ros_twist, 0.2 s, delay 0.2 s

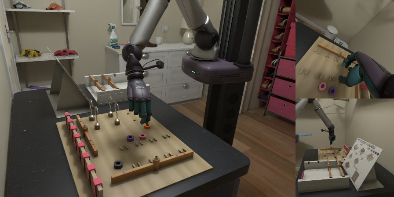R 464 318 870, 0 0 -100, 0 100 0, 33, tips 15 23 125, 23 71 125, 6 71 125, -10 40 66, -22 39 59. Base. Camera 649 987 1223, -27 -89 -37, -96 28 3

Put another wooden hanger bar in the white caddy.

twist: {linear: {x: -0.017, y: 0.203, z: -0.073}, angular: {x: 0.00, y: 0.00, z: 0.28}}
gripper: {position: 0.033}
thumb: {thumb_x: 0.000, thumb_y: 0.000, thumb_z: 0.000}
index: {index_x: 0.000, index_y: 0.000, index_z: 0.000}
middle: {middle_x: 0.000, middle_y: 0.000, middle_z: 0.000}
ring: {ring_x: 0.000, ring_y: 0.000, ring_z: 0.000}
little: {little_x: 0.000, little_y: 0.000, little_z: 0.000}
cmd_vel: {linear: {x: 0.000, y: 0.000}, angular: {z: 0.00}}
